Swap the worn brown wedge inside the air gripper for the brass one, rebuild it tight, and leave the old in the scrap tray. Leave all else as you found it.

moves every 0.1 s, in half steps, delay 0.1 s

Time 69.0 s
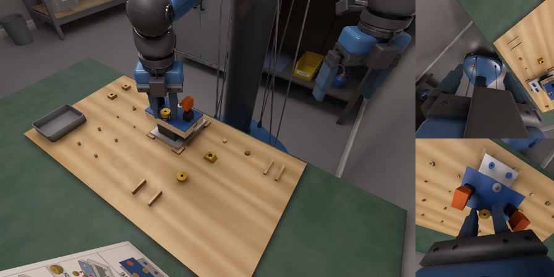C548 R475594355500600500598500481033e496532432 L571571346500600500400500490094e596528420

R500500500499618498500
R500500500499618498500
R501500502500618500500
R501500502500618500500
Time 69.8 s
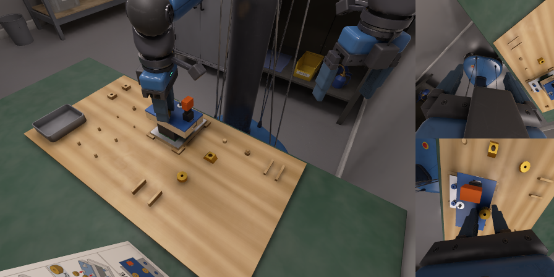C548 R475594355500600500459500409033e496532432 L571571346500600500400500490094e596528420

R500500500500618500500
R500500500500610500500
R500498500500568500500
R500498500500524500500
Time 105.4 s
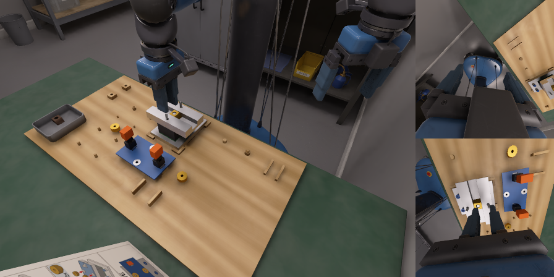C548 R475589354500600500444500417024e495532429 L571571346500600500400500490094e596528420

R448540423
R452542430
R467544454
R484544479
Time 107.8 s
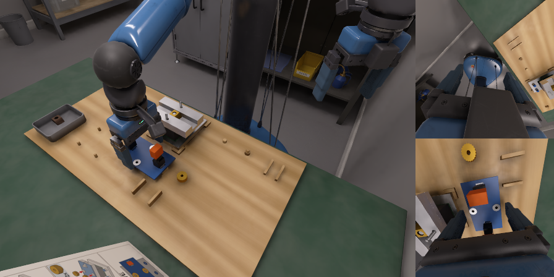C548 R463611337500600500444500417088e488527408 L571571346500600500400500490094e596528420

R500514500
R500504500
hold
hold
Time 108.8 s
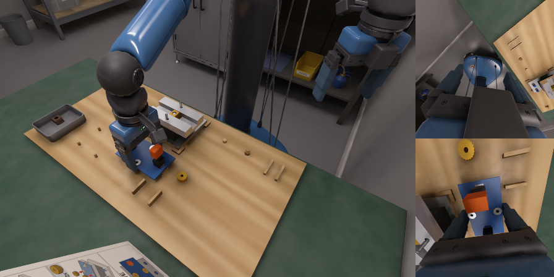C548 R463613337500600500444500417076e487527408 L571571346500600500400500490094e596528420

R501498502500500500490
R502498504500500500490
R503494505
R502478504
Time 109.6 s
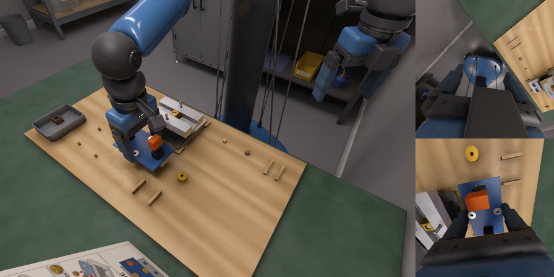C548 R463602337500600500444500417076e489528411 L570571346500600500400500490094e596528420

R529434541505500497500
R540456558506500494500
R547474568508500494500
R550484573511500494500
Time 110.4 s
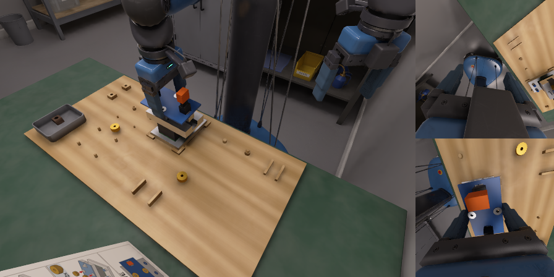C548 R479590360507599509444512418076e496532432 L571571346500600500400500490094e596528420

R502502504502500499500
R500500500
hold
hold
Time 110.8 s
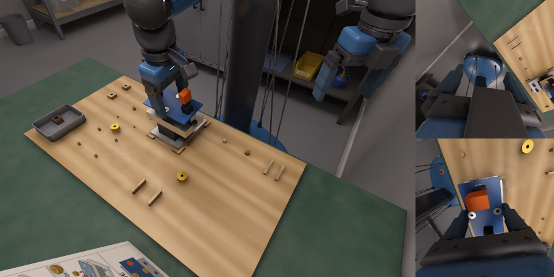C548 R479591361507599510444513418076e496532432 L570571346500600500400500490094e596528420

hold
R500502500504500498500
R500506500507500496500
R500506500505500497500
R500506500504500498500
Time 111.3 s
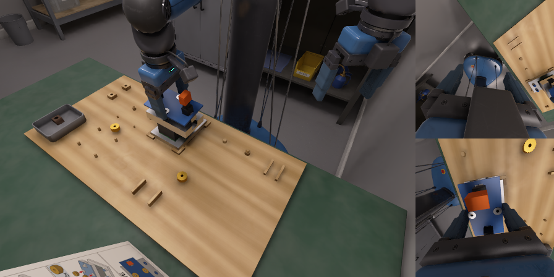C548 R479592361509599513444516419076e495532430 L571571346500600500400500490094e596528420

R500504500
R500502500498500501500
R500500500489500506500
R500500500481500512500
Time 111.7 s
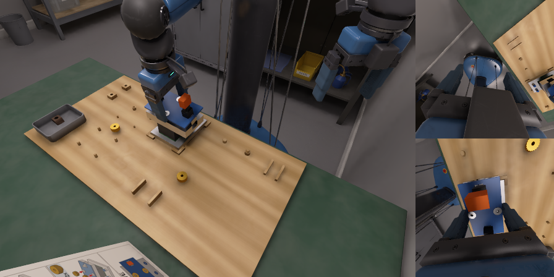C548 R479594361509599514444517419076e495532430 L571571346500600500400500490094e596528420

R498500501481500512500
R500502500485500510500
R500510500490500507500
R500514500
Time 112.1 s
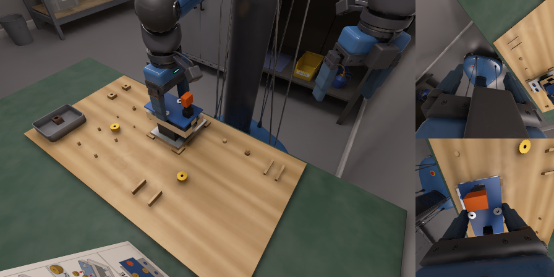C548 R479595361500600501444501417076e498532439 L571571346500600500400500490094e596528420

R500514500
R500510500
hold
hold
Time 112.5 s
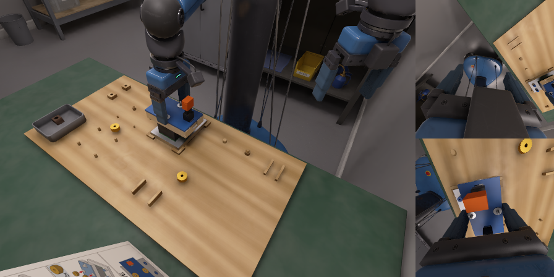C548 R479598361500600500444500417076e498532438 L571571346500600500400500490094e596528420

R500496500
hold
hold
hold
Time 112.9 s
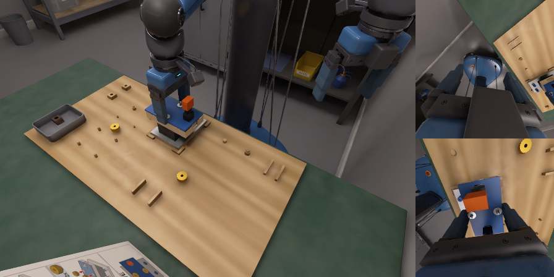C548 R479597361500600500444500417076e498532439 L571571346500600500400500490094e596528420

R500502500500500500514
R500502500500500500512
hold
hold
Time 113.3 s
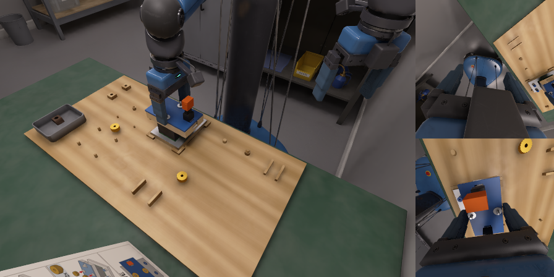C548 R479598361500600500444500417085e498532438 L571571346500600500400500490094e596528420

R500498500
R501476502
R501450502
R496424502500498500500
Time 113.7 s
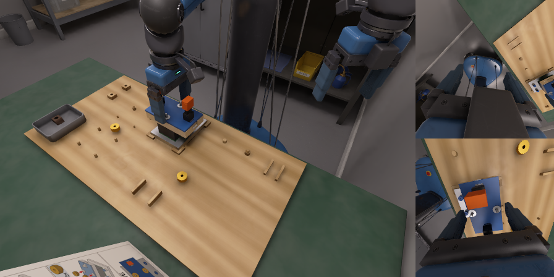C548 R479592361500600500444499417088e498532439 L571571346500600500400500490094e596528420

R488410502500492500500
R455434501502468499500
R420472502502442499500
R399498501500428500500
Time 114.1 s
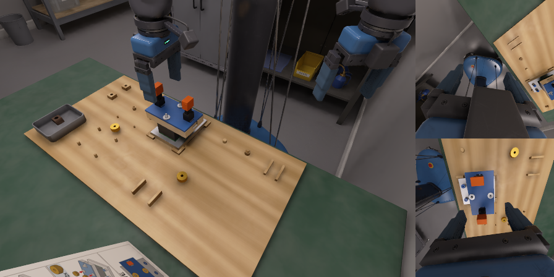C548 R473579361500600500459500409088e497532437 L571571346500600500400500490094e596528420

R393508502501424502500
R391510503501424502500
R394512504501424502500
R409532503501418502500
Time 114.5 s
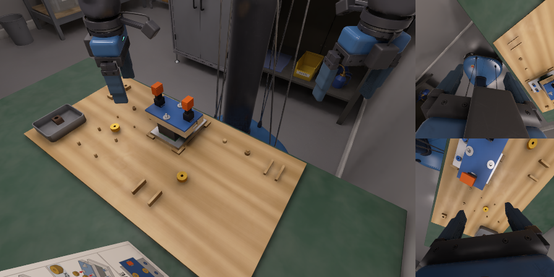C548 R447581362501600500521500402088e491532427 L570571346500600500400500490094e596528420

R428556502501414502500
R457580500499416503500
R484596499499420503500
R498590501501434502500
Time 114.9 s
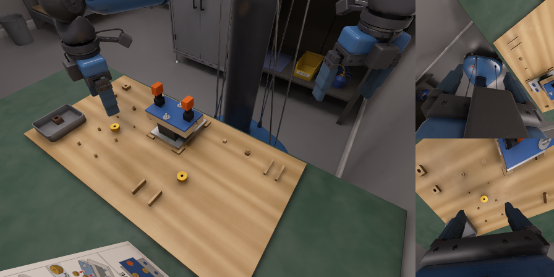C548 R437594362501600500570500428088e487531424 L570571346500600500400500490094e596528420

R501572502500448500500
R500544500498468501500
R500518500
hold
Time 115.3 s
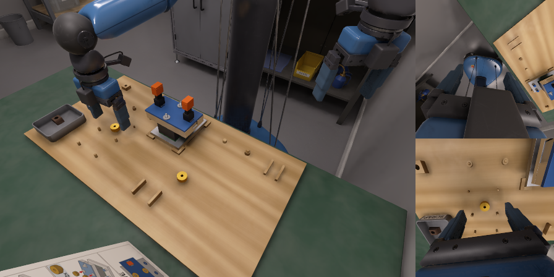C548 R436608362500600500589500454088e486530422 L571571346500600500400500490094e596528420

R501502502
hold
hold
R500512500500500500460
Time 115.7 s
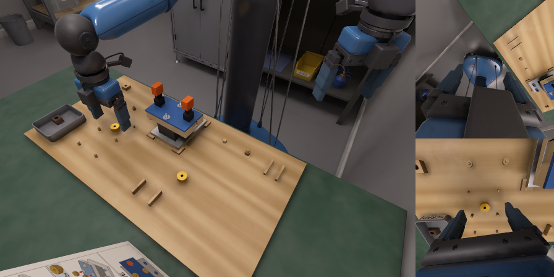C548 R437608362500600500589500454088e486531422 L571571346500600500400500490094e596528420

R500526500500500500460
R500530500500500500460
R500524500
R500516500500500500460
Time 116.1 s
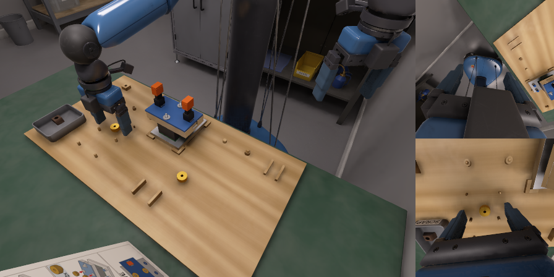C548 R437613362500600500589500454078e485530421 L571571346500600500400500490094e596528420

R500508500500500500462
hold
hold
hold
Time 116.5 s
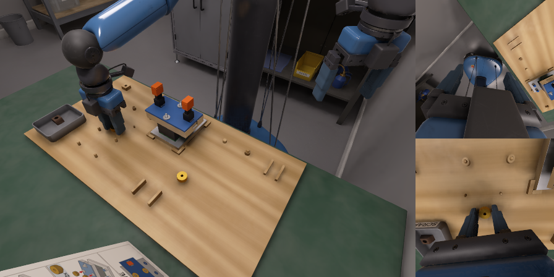C548 R437615362500600500589500454033e484530421 L571571346500600500400500490094e596528420

hold
hold
R500500500500500500467
hold
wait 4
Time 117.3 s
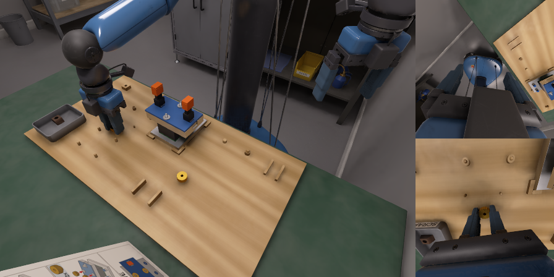C548 R437615362500600500589500454024e484530421 L571571346500600500400500490094e596528420

R504488498500482500500
R509472495500452500500
R523462492500422500500
R539458484500400500500
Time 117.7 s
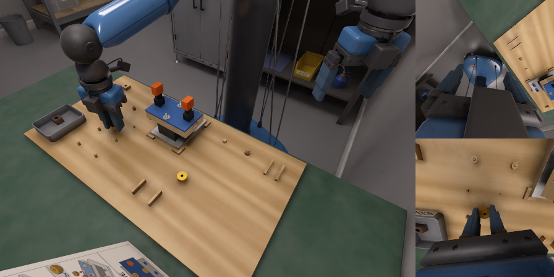C548 R439610361500600500599500487024e486531422 L570571346500600500400500490094e596528420

R551460477500390500500
R555462476500386500500
R557462475500386500500
R558462476500386500500
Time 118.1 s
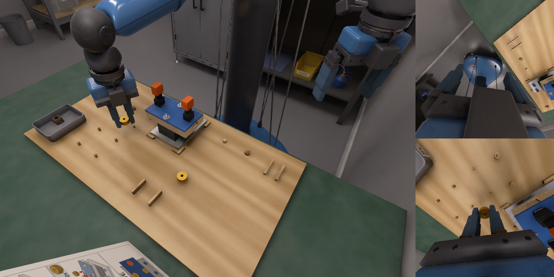C548 R451601356500600500575500566024e490531424 L571571346500600500400500490094e596528420

R558462476500386500500
R557462475500386500500
R556462477502386499500
R554464483502386499500
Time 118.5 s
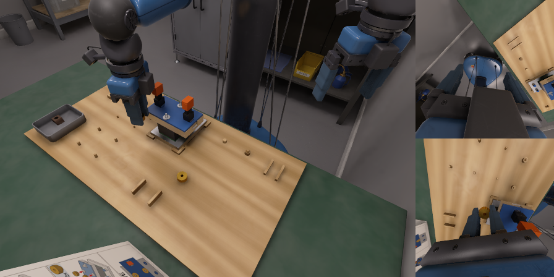C548 R463593350499600500497500600024e493531425 L571571346500600500400500490094e596528420

R553472497499386498500
R549482520499386498500
R538494530500396500500
R526506527500414500500
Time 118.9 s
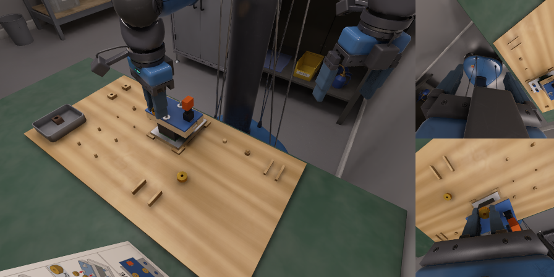C548 R474589353500600500424500565024e495532430 L571571346500600500400500490094e596528420

R515512519500442500500
R505510509500476500500
hold
hold
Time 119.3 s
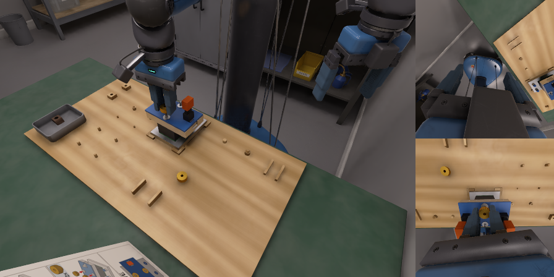C548 R476591355500600500410500543024e496532433 L571571346500600500400500490094e596528420

hold
R500500500
hold
R500502500
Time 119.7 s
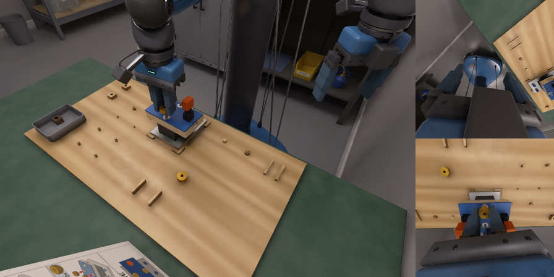C548 R475591355500600500410500543024e496532432 L571571346500600500400500490094e596528420

R500508500
R500510500
R500510500
R500510500
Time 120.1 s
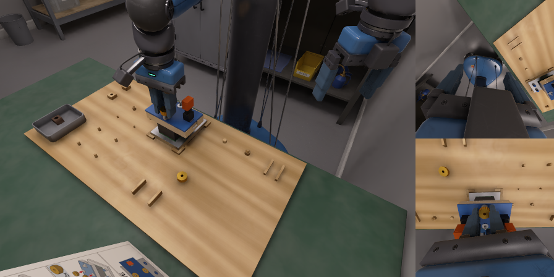C548 R476592355500600500410500543024e496532432 L571571346500600500400500490094e596528420

R500512500
R500506500500526500500
R500502500500574500500
R499502498500606500500
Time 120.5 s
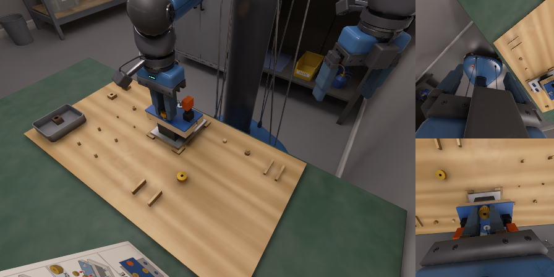C548 R476594355500600500424500565024e496532433 L571571346500600500400500490094e596528420

R499502498500616500500
R497502499500618500500
R497502499499618498500
R498502501500618500500
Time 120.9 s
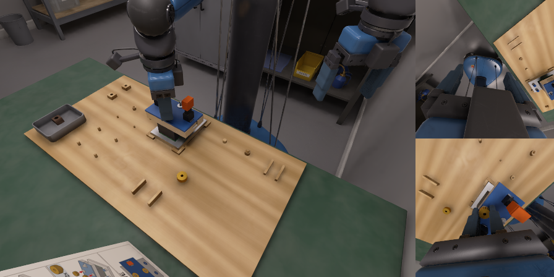C548 R476594355500600500502500600024e496532432 L571571346500600500400500490094e596528420

R498502501500618500500
R498502501500618500500
R498502501500618500500
R498502501500618500500
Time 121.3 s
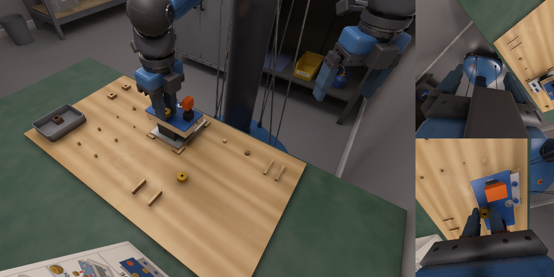C548 R476594355500600500580500561023e496532432 L571571346500600500400500490094e596528420

R499502503500618500500
R499500503500618500500
R499502503500618500500
R499502503500618500500
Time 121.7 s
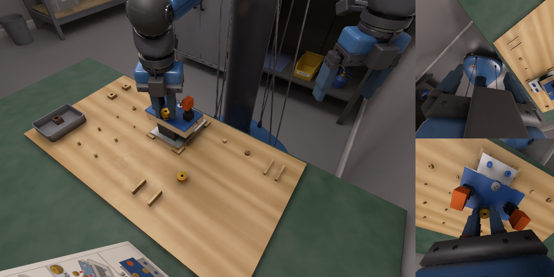C548 R475594355500600500599500487023e496532432 L571571346500600500400500490094e596528420

R499502503500618500500
R501502502500618500500
R501502502500618500500
R501502502500618500500
